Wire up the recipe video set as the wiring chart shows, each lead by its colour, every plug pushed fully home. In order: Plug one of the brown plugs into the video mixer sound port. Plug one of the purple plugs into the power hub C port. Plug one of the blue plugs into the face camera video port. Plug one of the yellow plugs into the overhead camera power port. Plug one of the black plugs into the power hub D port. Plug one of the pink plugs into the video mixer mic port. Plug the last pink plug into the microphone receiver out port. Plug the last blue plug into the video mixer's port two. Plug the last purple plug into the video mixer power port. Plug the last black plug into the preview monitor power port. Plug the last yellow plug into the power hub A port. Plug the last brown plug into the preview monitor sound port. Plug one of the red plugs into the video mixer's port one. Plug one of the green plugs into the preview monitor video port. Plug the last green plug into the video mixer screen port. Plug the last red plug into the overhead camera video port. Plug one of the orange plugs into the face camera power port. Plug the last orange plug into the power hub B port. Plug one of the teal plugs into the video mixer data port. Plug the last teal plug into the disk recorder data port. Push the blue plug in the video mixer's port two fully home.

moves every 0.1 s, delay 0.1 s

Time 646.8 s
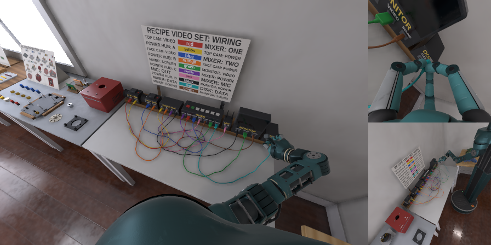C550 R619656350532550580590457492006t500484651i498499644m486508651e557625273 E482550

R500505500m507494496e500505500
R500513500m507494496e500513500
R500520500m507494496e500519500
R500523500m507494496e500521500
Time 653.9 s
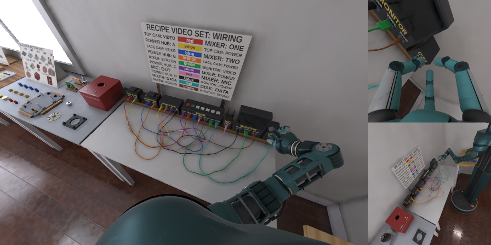C550 R618644350531554579590458493024t500480652i518510652m483510652e559623274 E482550

R500482500e499481500
R499481500e499481500
R499482500e499481500
R500486500e499481499
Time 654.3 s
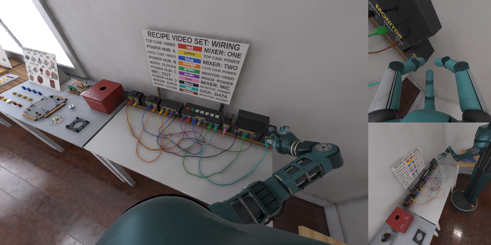C550 R618645350531554578590458493024t500480652i518510652m483510652e559624274 E482550

Re499489499
R500499500
hold
hold
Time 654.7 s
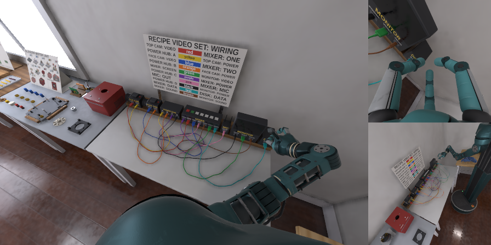C550 R618647350531554578591458493024t500480652i518510652m483510652e558623274 E482550

hold
R490501503t500502500i498499500m501499500
R479505507t500504499i495497498m505497498
R467509511t500502500i499499500m501499500
R460510514t500504499i495497498m506497498
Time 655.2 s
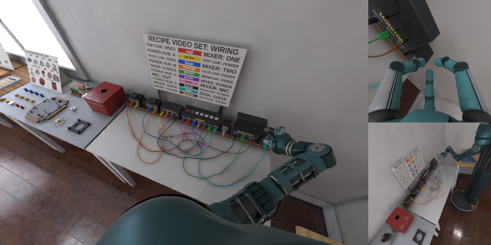C550 R613648351531554578591458493020t500482652i516509652m484509652e555626275 E482550

R453511517t500499501i501501501m499501501
R450512519
R449512520
R450512521t500499500
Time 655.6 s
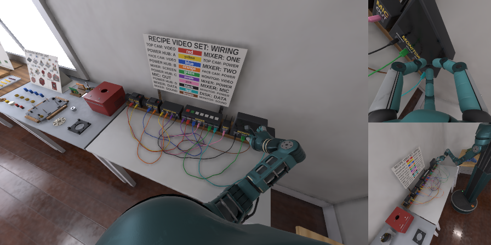C550 R595652358531554578590458493018t500483652i515509652m486508652e542636275 E482550

R450512521
R450511521
R450511521
R450511521
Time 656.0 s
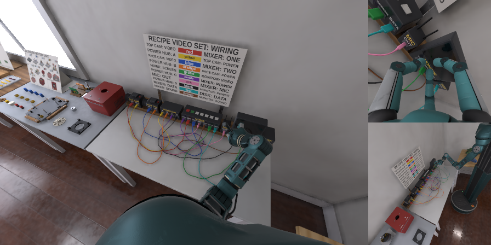C550 R573658367531554578590458493020t500482652i516509652m485509652e529643276 E482550

R449510521
R449510521
R450511521
R450512521501500500500
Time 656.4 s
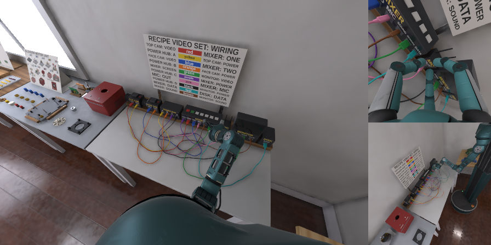C550 R551662376531554578590458493020t500482652i516509652m485509652e517647276 E482550

R450512521
R451512520
R455512519
R460511517
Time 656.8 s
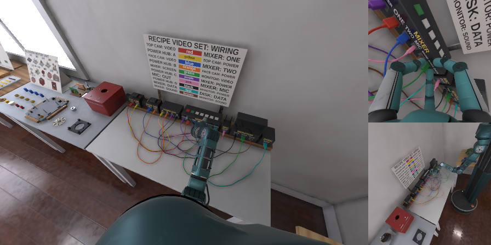C550 R529667385532553579590457492020t500482652i516509652m485509652e509648277 E482550

R469509514
R478507509500500500500
R489503505
R496501502
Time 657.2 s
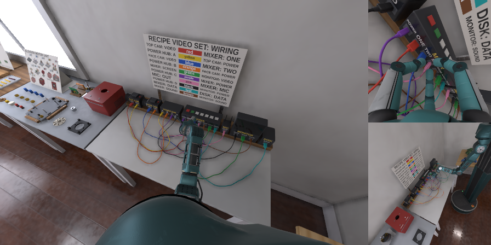C550 R516672391532553578590457492020t500482652i516509652m485509652e504647280 E482550

R499500500
hold
hold
hold
R501508502
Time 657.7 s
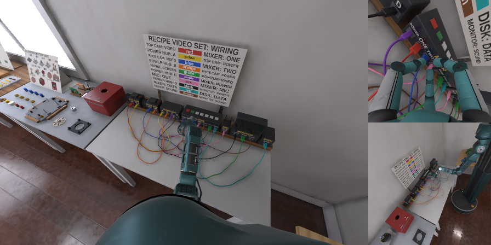C550 R514672391532553579590457492020t500482652i516509652m485509652e503647280 E482550

R502515504
R502517504
R501516502
R500513501
